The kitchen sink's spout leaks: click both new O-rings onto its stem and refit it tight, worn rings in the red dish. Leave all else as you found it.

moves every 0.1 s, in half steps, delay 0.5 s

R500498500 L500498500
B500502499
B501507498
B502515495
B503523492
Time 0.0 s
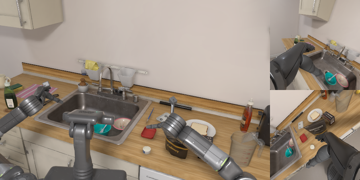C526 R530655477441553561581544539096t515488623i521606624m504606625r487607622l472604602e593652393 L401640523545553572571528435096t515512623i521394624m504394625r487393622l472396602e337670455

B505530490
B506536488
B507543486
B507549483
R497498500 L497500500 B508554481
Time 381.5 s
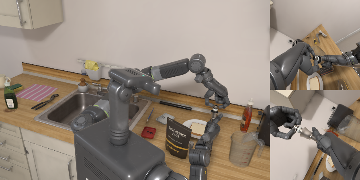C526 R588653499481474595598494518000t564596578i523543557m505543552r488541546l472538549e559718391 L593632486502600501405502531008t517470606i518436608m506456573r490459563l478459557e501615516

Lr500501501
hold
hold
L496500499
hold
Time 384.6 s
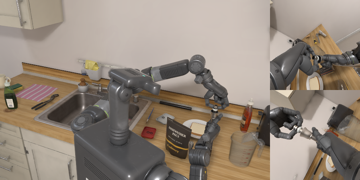C526 R588653499481474595598494518000t564596579i523543557m505543552r488541546l472538549e559719391 L593634487503600501405502531005t517468606i518439609m506456564r490459557l479459552e501616517

L496494499500490500500
hold
hold
L499498499t501493498i501506497
L499500499t501489495i502510494m500500501r500500501l500500501
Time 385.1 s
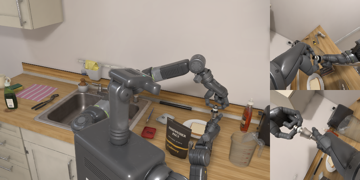C526 R588653498481474595598494518000t564596578i523543557m505543552r488541546l472538549e559719391 L593633487503600502406502534005t517467606i518440608m506455563r490458556l478458551e501616516

Lt502486493i503513492r500499500
hold
L496498499t502486493i502514492
Lm500500499l500500499
hold
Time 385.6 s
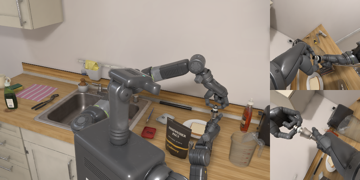C526 R588653499481474595598494518000t564596578i523543557m505543552r488541546l472538549e559718391 L593633487503600501405502531004t517467607i518440608m506455563r490458556l478458551e501616517

hold
L497498497500506500500
L499496499500512500500
L499496499500516500500
L499494499501512499500
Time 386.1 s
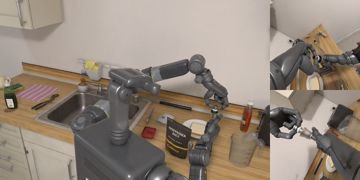C526 R588653498481474595598494518000t564596578i523543557m505543552r488541546l472538549e558719391 L593633487503600501405502531004t519467607i522441608m506455563r490457556l478458551e501616517

L497494500500502500500
L496494499500490500500
L496494499500482500500
L496494499501482499500
L497494500500492500500t502485491
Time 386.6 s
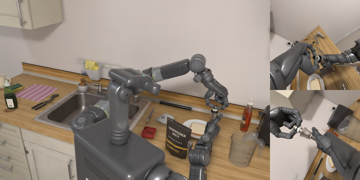C526 R588653498482474595598494517000t564596578i523543557m505543552r488541546l472538549e558719391 L593633487503600501408502539004t519467607i522441608m506455563r490457556l478458551e502616516

L499494499500502500500
L499496499
hold
hold
L497494497500508500500
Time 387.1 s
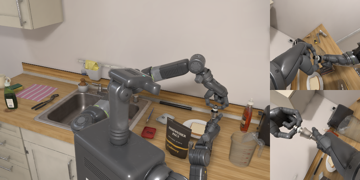C526 R588653498481474595598494518000t564596578i523543557m505543552r488541546l472538549e559719391 L593633487503600502404502529003t518467607i522441609m506455563r490457556l478458551e501615516

L497494497500512500500e500496497
L499494499499514499500
L497492500499512499500
L497492500500502500500
L496492499500490500500
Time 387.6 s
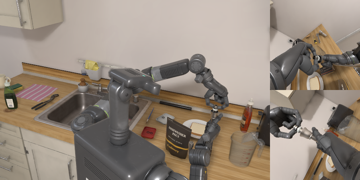C526 R588653498481474595598494518000t564596578i523543557m505543552r488541546l472538549e559718391 L593633487503600502405502531003t518466607i522441609m506455563r490457556l478458551e501616516

L497494497500480500500t504485492i499514491
L496496499500478500500
L497496500501490501500
L497498500500504500500i503512493
L499498499500508500500
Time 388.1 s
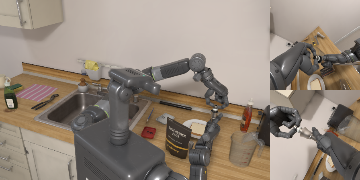C526 R588653499481474595598494518000t564596578i523543557m505543552r488541546l472538549e559718391 L593632487503600501407502538003t518466607i522441609m506455563r490457556l478458551e502616516

hold
Lt501486491i500514491
hold
hold
L497502500501504499500t500488493i501511493
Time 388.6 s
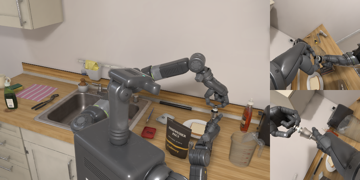C526 R588653498481474595598494518000t564596578i523543557m505543552r488541546l472538549e559718391 L593632487503600501404502529003t521466607i519441608m506455563r490457556l478458551e501614516

L497504500500508500500t500491495i501508495m500500501l501500501
L497506500500512500500t500494497i501505497m500500502r500501501l501500502
L499506499500512500500t499496498i501504498m500501504r500501503l501501503
L499506499500502500500m500501504r500501504l501501503
L497508500500492500500
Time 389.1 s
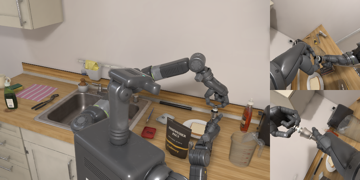C526 R588653498481474595598494518000t564596578i523543557m505543552r488541546l472538549e558719391 L593632487503600501405502532003t521466607i518441608m506455563r490457556l478458551e501614516

L496506501500486500500t498496499m500500503r500501502l500501502
L496506501500484500500
L497506500501492501500
L497506500501502501500
hold
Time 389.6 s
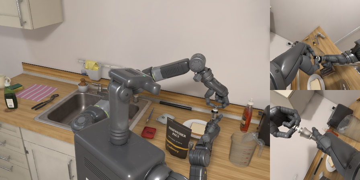C526 R588653499481474595598495518000t564596578i523543557m505543552r488541546l472538549e558719391 L593632487503600501407503537003t520466606i518440608m506456567r490458560l479460554e502616516

hold
hold
L497506500501508501500t499497499r500500501
L497506500500516500500
L499506499500520500500m500500499r499500500
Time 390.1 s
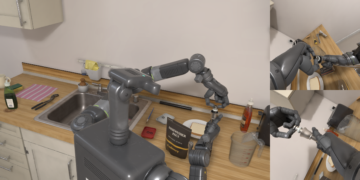C526 R588653499481473595598495518000t564596579i523543557m505543552r488541546l472538549e558719391 L593632487503600501405503531003t519466606i518440608m506456569r490459561l478460555e501615516

L499502501500520500500t500495499m500500498r499499498l500499499
L499500499500506500500t500496499m500500497r500500497l501499498
L497500500500486500500m500500497r500499497l501499498
L496500499500476500500t499497499i500504499m500499498e487484504
L496500499500472500500i500503499
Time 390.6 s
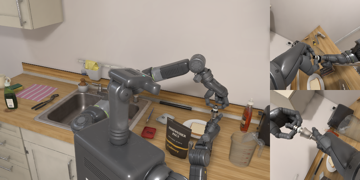C526 R588653498481473594598494518000t564596579i523543557m505543552r488541546l472538549e558719391 L593633487503600501407502537004t519467606i518440608m506456569r490459562l478460556e502616516

L497498500501472499500m500500501
L497498500501478499500t501498499r500500501l500500501
L499500499500494500500m500500502
L499500499500510500500r500501501l500501501
L499500499500516500500r500501501
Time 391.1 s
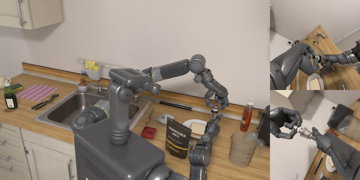C526 R588653498481474595598494518000t564596578i523543557m505543552r488541546l472538549e558719391 L593633487503600501407502535004t518467606i518440608m507456566r490458559l479459553e501616516

L499500499500514500500m500500501
L497498497500510500500r500500501l501500501
hold
hold
Lm500500501
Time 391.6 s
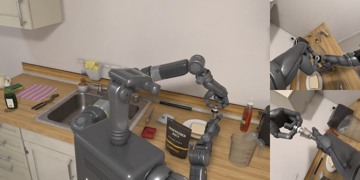C526 R588653498481474595598494518000t564596578i523543557m505543552r488541546l472538549e559719391 L593633487503600502404503526004t518467606i518440608m507456567r490459560l478460554e500614517

Li500502500
Lt500499500i500501500m500501500
L497498500t500501500i500499500m500500499
Lt500502500
Lt500502500i500498500
Lt500503500i500498499
Lt500504500i500496500
Lt500502500m500500502r500500501l500500501
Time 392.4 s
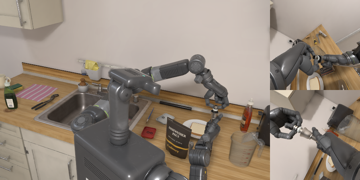C526 R588653498481474595598494518000t564596578i523543557m505543552r488541546l472538549e558719391 L593633487503600501405503532004t518467606i518440608m507456568r490459561l479460555e501615517

Lt499501500i499497500m500500504r500500502l500500502
Lm500500505r500501503
Lr500501503l500500502
L497496497m500500502r500500502
Lr500500502l500500501
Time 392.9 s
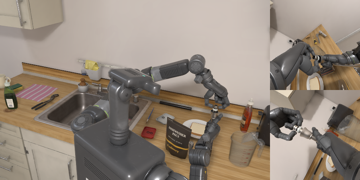C526 R588653499481474595598494518000t564596578i523543557m505543552r488541546l472538549e559719391 L593633487503600501405502532010t518471606i518437608m507456568r490459561l479460555e501615517

L497496497m500500501l500500501
L497496497
L497492497
L497490497l501501501
L497486497
L497482497
L496480499
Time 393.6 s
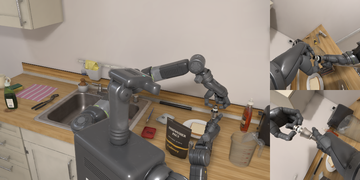C526 R588653499481474595598494518000t564596578i523543557m505543552r488541546l472538549e559719391 L593633487503600501405502532012t517472606i517434608m507456573r490460566l478460558e501615517

L497482500
L497488500
hold
hold
hold
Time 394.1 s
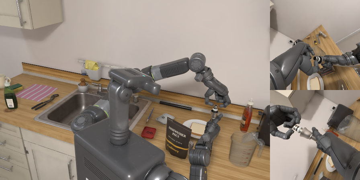C526 R588653499481474595598494518000t564596578i523543557m505543552r488541546l472538549e559719391 L593631486503600501405502532012t517472606i517434608m507456574r490460566l479461560e501614516

L497492500t500499500i500501500
L496484504500498500500t500498500i500502499m500500498r500500498l500500498
L490480515500494500500t500499500i500501500m499500500r499500500l500500499
L484480532500488500500t500498499i500502499m500500499r500500499l500500499
L472486558500480500500m500500498r500500498l500499499e467490521
L465494579500472500500t500500501i500501500m500500501r500500501l500500501e456490529
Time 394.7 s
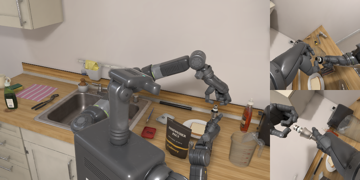C526 R588653499481474595598494518000t564596578i523543557m505543552r488541546l472538549e559719391 L593628486503600501405502532012t517472606i517434608m507456574r490460566l479461560e501613515

L458500591500468500500t500500501i500501500m500500501r500500501l500500501
L456504596500468500500t500501501i500500501m500500502
L456508598500466500500
L456508598500466500500m500500501
L458508597500466500500e453504523
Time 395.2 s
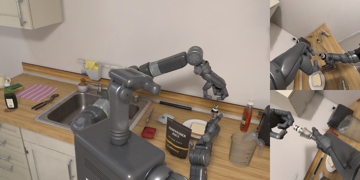C526 R588653498481474595598494518000t564596578i523543557m505543552r488541546l472538549e559718391 L590625493503600501403502524009t517470605i518436607m506456572r490460565l479461558e498611517

L456510596500468500500e456504521
L458520591500470500500e456512521
L462536587500472500500e462520521
L467552580500476500500
L468564573500480500500
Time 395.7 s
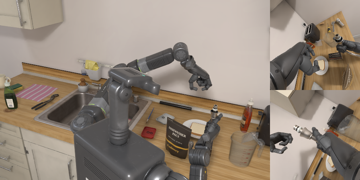C526 R588653499481474595598494518000t564596578i523543557m505543552r488541546l472538549e559718391 L581626516502600502400502497009t517470607i518436608m506456574r490460566l478461559e484612525

L468574568500482500500
L471576565500482500500
L471576565501482501500
L470576566501484501500e476532512
L471576568500484500500e473530510
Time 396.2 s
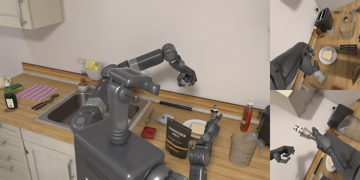C526 R588653499481474595598494518000t564596578i523543557m505543552r488541546l472538549e559719391 L570633541502600502405502470009t517470607i518436608m506456574r490460566l478461559e473616531

L472576566500484500500
L470578566500482500500
L471576565501482499500
L471574565501482499500
L472576563500484500500
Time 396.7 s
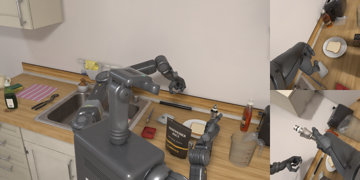C526 R588653499481474595598494518000t564596578i523543557m505543552r488541546l472538549e559718391 L562655561501600502412502453009t517470607i518436608m506456574r490460566l478461559e465627536

L477574553500486500500
L483572542501488499500
L488566525503490500500e503522500
L493564513501492501500
L499560501500494500500
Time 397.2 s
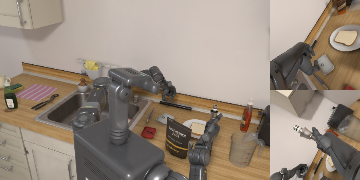C526 R587653499481474595598494518000t564596578i523543557m505543552r488541546l472538549e559718391 L554676579501600501420502440009t517470607i518436608m506456574r490460566l478461559e460636537

L500560497500494500500
L500554497
L500546497501496499500
L500532497
L499520496
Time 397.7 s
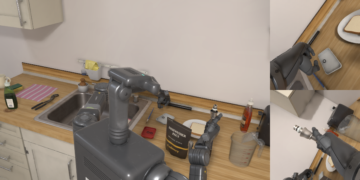C526 R587653499481474595598494518000t564596578i523543557m505543552r488541546l472538549e559718391 L550695590501600502427502432009t517470607i518436608m506456574r490460566l478461559e461644537

L500506497
hold
hold
hold
hold
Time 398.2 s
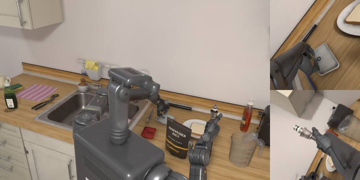C526 R587653499481474595598494518000t564596578i523543557m505543552r488541546l472538549e559718391 L550709590501600501429502429009t517470607i518436608m506456574r490460566l478461559e462650537

hold
L501496496
L503496494
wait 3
L501500496t500499500i500501500
L503502494
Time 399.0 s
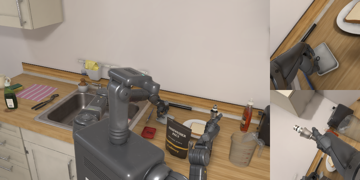C526 R587653499481474595598494518000t564596578i523543557m505543552r488541546l472538549e559718391 L550710590501600502429502429009t517470607i518436608m506456574r490460566l478461559e462651537

L503506492
L501506493
L501506496
L500504497
L500502497
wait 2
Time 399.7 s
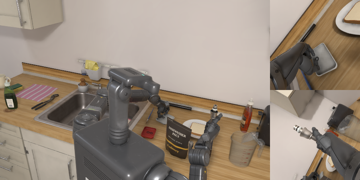C526 R587653499481474595598494518000t564596578i523543557m505543552r488541546l472538549e559718391 L551711589501600502429502429008t517470606i518436608m506456574r490460566l478461559e462651537

hold
L500498497
L499500496
hold
L499500499
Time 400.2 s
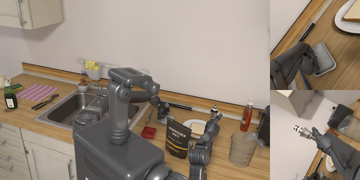C526 R587653499481474595598494518000t564596578i523543557m505543552r488541546l472538549e559718391 L551713589501600502429502429008t517469606i518436608m506456574r490460566l478461559e463652537

hold
L500498497
hold
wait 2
L500498497
hold
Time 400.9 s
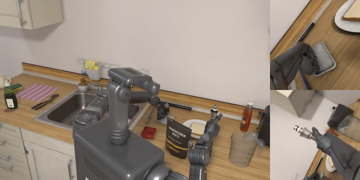C526 R587653499481474595598494518000t564596578i523543557m505543552r488541546l472538549e559718391 L551713589501600502429502429008t517469606i518436608m506456574r490460566l478461559e463652537

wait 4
L499498499
Li500500499
hold
hold
hold
Lt500501500i500500501
hold
L500496500
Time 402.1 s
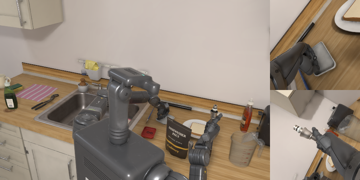C526 R587653499481474595598494518000t564596578i523543557m505543552r488541546l472538549e559718391 L551714589501600502429502429008t517469606i518436607m506456574r490460566l478461559e463653537

hold
hold
L501496499
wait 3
L500498497t500495500i500505500
hold
hold
Lt500501499i500501499
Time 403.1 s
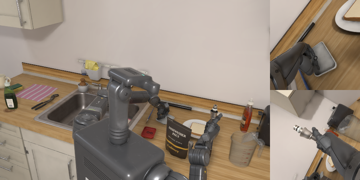C526 R587653499481474595598494518000t564596578i523543557m505543552r488541546l472538549e559718391 L551714589501600502429502429008t517470606i518436608m506456574r490460566l478461559e463653536

Lt500501499i500501499m500500498r500500499l501500499
L500498497r500500498
L501498499m500500498l500500498
Li500501500r500499498
L500498497t500499500m500500499
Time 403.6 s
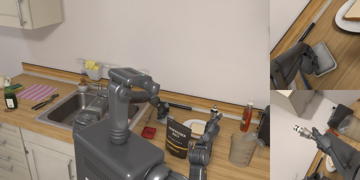C526 R587653499481474595598494518000t564596578i523543557m505543552r488541546l472538549e559718391 L551714589501600502429502429003t517466607i518440608m506456574r490460566l478461559e463653536

hold
Li500501500m500500499
hold
Lt500499500
Li500501500
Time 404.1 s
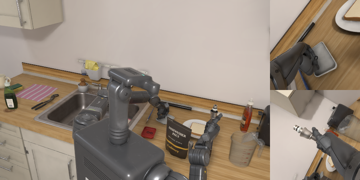C526 R587653499481474595598494518000t564596578i523543557m505543552r488541546l472538549e559718391 L551714589501600502429502429003t517467606i518441607m506456572r490460564l479461557e463653536

hold
hold
L500496497t500501500i500499500
hold
L500494497t500502500i500498500
